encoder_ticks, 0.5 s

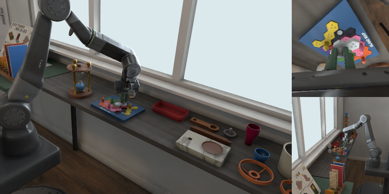R joints 27 31 85 25 63 -93, 498 -200 86, 22 31 -93, -81 59 0, 14. Torso joints 306. Base. Camera -320 -842 604, 77 48 -43, 57 -82 9
2361,2399,3016,2332,2763,993,14,306,0,0,2048

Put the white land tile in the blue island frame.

2360,2415,3028,2338,2738,980,0,306,0,0,2048
